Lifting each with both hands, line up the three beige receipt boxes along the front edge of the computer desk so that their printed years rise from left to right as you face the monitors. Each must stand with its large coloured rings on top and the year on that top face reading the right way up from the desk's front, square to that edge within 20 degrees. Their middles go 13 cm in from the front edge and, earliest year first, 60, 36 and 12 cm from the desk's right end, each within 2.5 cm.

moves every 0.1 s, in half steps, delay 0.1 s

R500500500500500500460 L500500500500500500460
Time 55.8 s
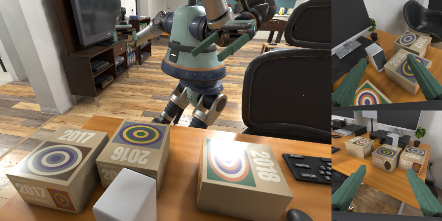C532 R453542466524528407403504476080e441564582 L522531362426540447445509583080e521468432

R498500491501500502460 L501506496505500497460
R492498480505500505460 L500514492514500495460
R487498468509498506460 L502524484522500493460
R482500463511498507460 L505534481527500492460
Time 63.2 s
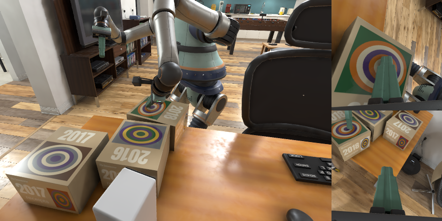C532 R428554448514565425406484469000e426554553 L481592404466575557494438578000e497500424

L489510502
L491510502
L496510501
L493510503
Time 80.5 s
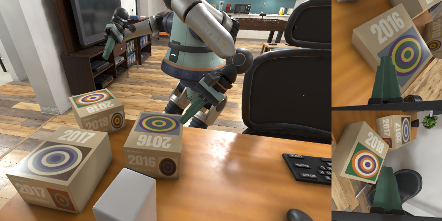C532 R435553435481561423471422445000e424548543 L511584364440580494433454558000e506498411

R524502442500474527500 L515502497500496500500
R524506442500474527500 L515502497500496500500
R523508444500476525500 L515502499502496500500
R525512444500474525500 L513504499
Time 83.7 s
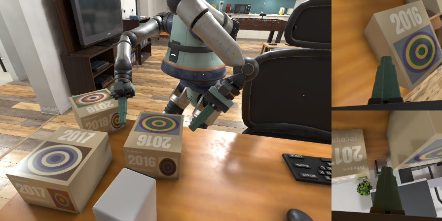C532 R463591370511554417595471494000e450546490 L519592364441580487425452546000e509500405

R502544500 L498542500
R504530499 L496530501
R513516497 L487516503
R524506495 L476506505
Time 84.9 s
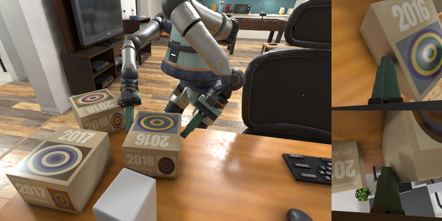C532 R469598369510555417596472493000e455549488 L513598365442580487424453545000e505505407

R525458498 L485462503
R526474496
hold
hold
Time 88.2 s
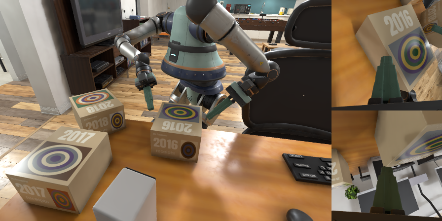C532 R485585391521552417592461499000e439550503 L536590382429571495438441552000e522505391

R462418547506514485500 L502484499498508500500e511474505
R457420554506516483500 L500490498498508500500e501486504
R454424555508518481500 L496490499497508497500e498492508
R450426556508518481500 L492490500497510497500e489490512
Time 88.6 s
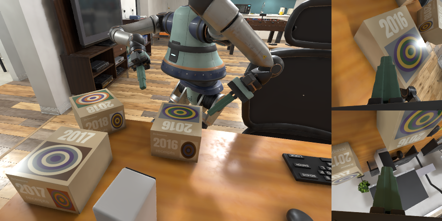C532 R477568402518554417587452487000e431542512 L536586381429571498440443556000e524499393

R447430558508518481500 L487490501496510499500e487492513
R443436559509520479500 L479490501496510499500
R439442560511522478500 L474488504497510497500
R435450559512524476500 L468490507497512497500
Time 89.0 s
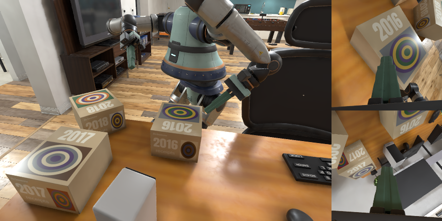C532 R465554415514557419576441472000e425534524 L533584381430572501444445562000e521498396

R436462555512524476500 L461492507496512499500
R440478547512524476500 L455494508496512499500
R441492542510524476500 L451494509497510497500
R445508532509524478500 L449496509497510497500
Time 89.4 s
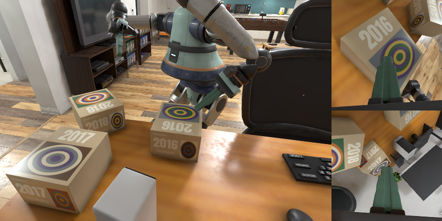C532 R452546426510562422558432454000e422529536 L524582383432573505449448569000e514495403

R453522524511522480500 L450496511496510499500
R464528514508520481500 L455498510496510499500
R473532508508516485500 L461500509498508500500
R479534503507514487500 L468502507498506500500
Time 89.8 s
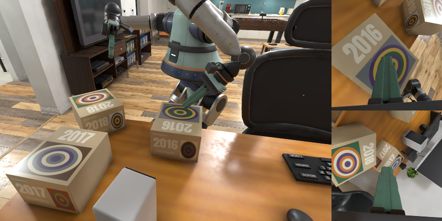C532 R443551431508565425539429442000e421531542 L514581385434574508454451574000e507494412

R485530501504510491500 L474502504498504500500
R492518500 L485500503
R496506499500502498500 L496500501500502500500
L500500500
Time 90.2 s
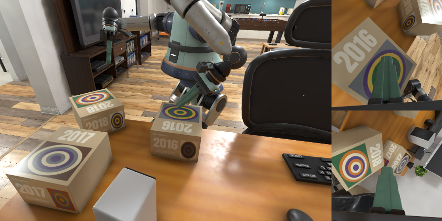C532 R440556431507567426531428438000e421533543 L509582386434575509455451575000e504494416

hold
L500504502
L504522501500498500500
L508540502
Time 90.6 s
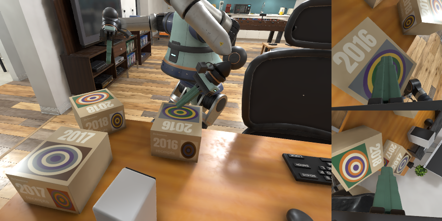C532 R440556431507567426531428438000e421533543 L509583387434575510456451575000e504494416

L508544502500498500500
L504538501
L500532500
L500526500
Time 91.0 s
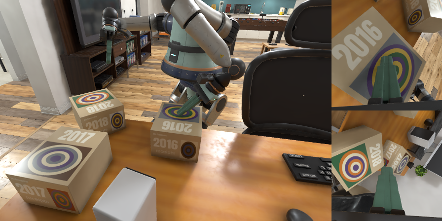C532 R440556431507567426531428438000e421533543 L511591387434575509455451575000e504500411

L500520500
L500516498
L512512494501496496500
L527512490501492496500
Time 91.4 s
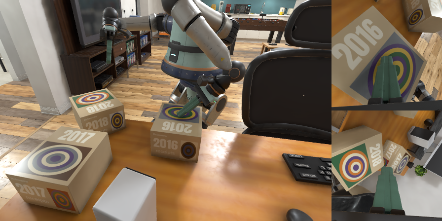C532 R440556431507567426531428438000e421533543 L511592387433574509456451575000e505501409

L543512483501490496500
L549512483501488496500
L558512479501486496500
L568510475501484494500
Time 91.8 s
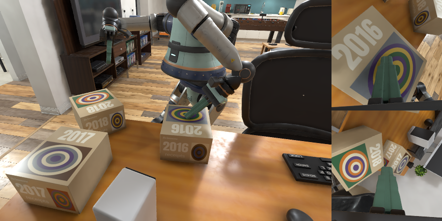C532 R440556431507567426531428438000e421533543 L519592383432574503450451571000e508502405

R502500499 L574510472501482494500
L577512471501480496500
L574510472501480496500
L576510473501480494500
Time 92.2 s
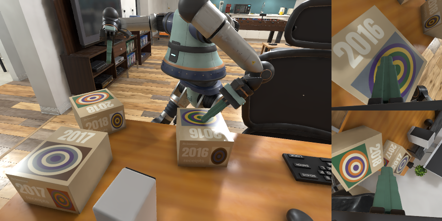C532 R440556431507567426531428438000e421533543 L533592378432574495441450564000e517505395

L568510475501480494500
L561510477501482496500
L552510479501486496500
L543510483501488496500
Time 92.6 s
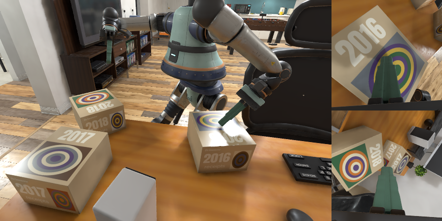C532 R440556431507567426531428438000e421533543 L547592373434574486433451556000e527507388

L536510488501490496500
L529510490501492496500
L518510494
hold
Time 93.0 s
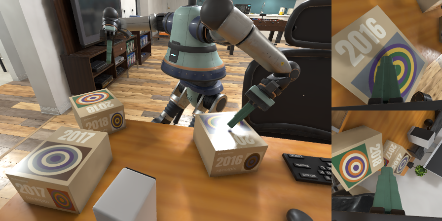C532 R440556431507567426531428438000e421533543 L553592370436575482429451552000e532508385

L502510499502500499500
hold
hold
L502486500
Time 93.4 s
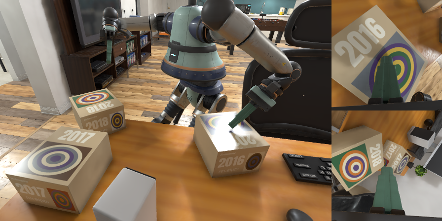C532 R440556431507567426531428438000e421533543 L553592370435574483430451551000e533508385

L501464502500500500500e497464512
R507498506497496503500 L502448500498498500500e504446517
R516496512494490509500 L507450497499496498500e500454518
R528496513489482514500 L514464493499494496500
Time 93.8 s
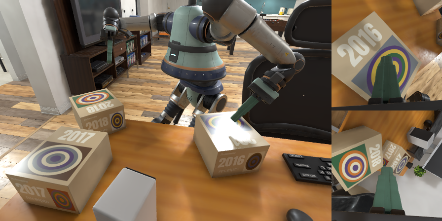C532 R441556431507566425533428439000e421533544 L554584370436575481429452551000e532502387

R538498511486476517500 L519476490499492496500
R548500507485474519500 L523484491497490493500
R553504500485474521500 L525488489497492493500
R559510493483472521500 L526492487497492493500
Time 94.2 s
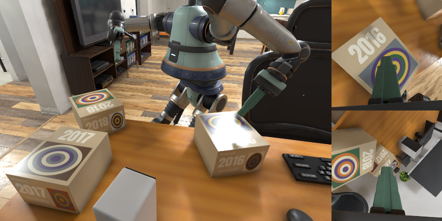C532 R450555433512559420552428454000e421535548 L558579368441577477424456547000e532498389

R563514486483472519500 L527494488497490493500
R566516481483474519500 L527496488497490493500
R569518475485474519500 L527498488497490493500
R575524468485474519500 L529500488497490493500
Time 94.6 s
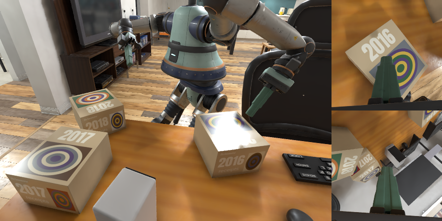C532 R464558430520551417570433475000e422540545 L564578366446580471419460542000e532498389

R577528461483472521500 L529502488497490493500
R578530457483474521500 L527504488497492493500
R579532453485474519500 L527506488497492493500
R580536447485474519500 L529510488497490493500
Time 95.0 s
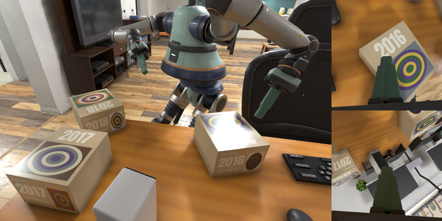C532 R480564421530545416582443499000e424546534 L570578363453581467414465537000e534499388

R579536443483474519500 L527512488497490493500
R580538441483474519500 L526514487497492493500
R576540438485476519500 L525514489499492494500
R575542435485476519500 L525516489499490494500
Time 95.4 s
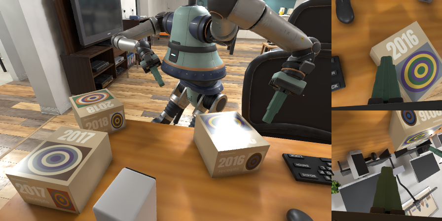C532 R498572409541540418587456522000e431552518 L576581361459583462410470532000e536501386

R573542433485476519500 L525518491497490493500
R567540434486478517500 L523518491497492493500
R560536438486480515500 L520518492497494493500
R548532445489484512500 L514516493499494496500
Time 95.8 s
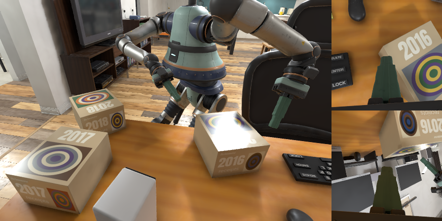C532 R514581395549537421587471541000e441551501 L581585359466584459407475526000e537503385

R538526451491486510500 L511514496499494496500
R530520462494488509500 L509510496499496498500
R521516470494492507500 L509510498499498498500
R510508482497496503500
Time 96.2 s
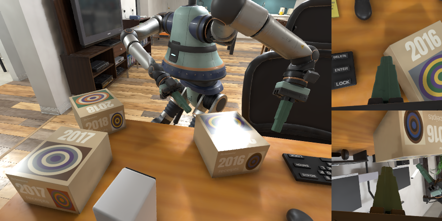C532 R522587385555536425583480552000e452542488 L584587358469585457405477523000e538505384

hold
hold
hold
R501518502 L497520497500498500500
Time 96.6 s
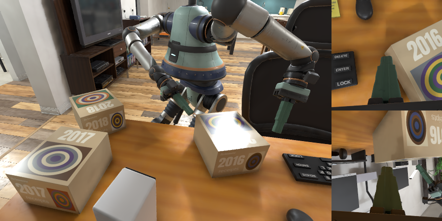C532 R523587384556536425583481553000e455539485 L584588358470585457405478523000e538505384

R505538503500502502500 L495542497
R508548502 L493552496
R508546502 L490548498
R510534502 L490536498
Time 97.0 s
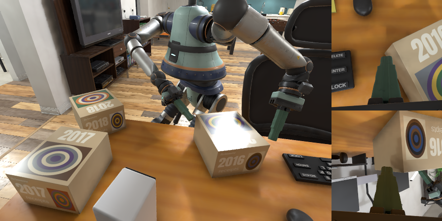C532 R524595384555536424584482552000e456547486 L583596357470585456405478522000e540508382

R512522503 L488522497
R517510506500498498500 L484508496500502500500
R522504509501496496500 L479502493500508500500
R523502516502494490500 L477500484500518500500
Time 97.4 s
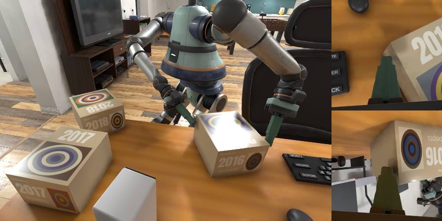C532 R527599385556536425583481553000e458551486 L580600356470585457405478524000e539510382

R523500524504492484500 L476500478500528500500
R525500526504492482500 L472500477502532500500
R526500522502492482500 L474500480501530502500
R523500518502492484500 L477500484500526502500
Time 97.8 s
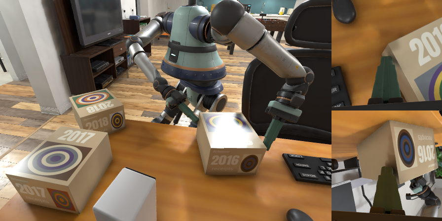C532 R531600390563531428578472556000e458551487 L575600351463585464411479541000e538511382

R518500512501494488500 L482500490500520502500
R511500507 L489500495500512500500
R506498501500498498500 L494500501
hold
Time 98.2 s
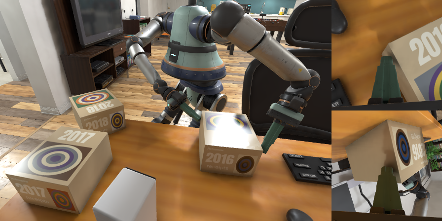C532 R533600392567527431574466558000e458551486 L573600349459585468417479551000e539512382

R504498499
R502498500 L500500502
R492494500 L510496500
R481484502 L521486497
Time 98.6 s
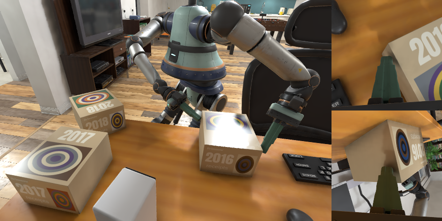C532 R533600392567527431574466559000e458550486 L573600349458585468417479551000e538512382

R479460501 L519460496
R486436499502502499500 L504438499501500502500
R492426490507506496500 L470438497505498505500
R492430482514512495500 L436452493506496508500
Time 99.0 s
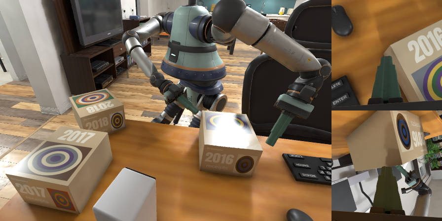C532 R530590392567527431574465557000e454544487 L575591349457585469417477551000e539509382

R489440479520516494500 L409466493508494510500
R484446482522516493500 L395474492509494512500
R484454490520516492500 L391480493511494513500
R481462493518516492500 L389482492510494511500
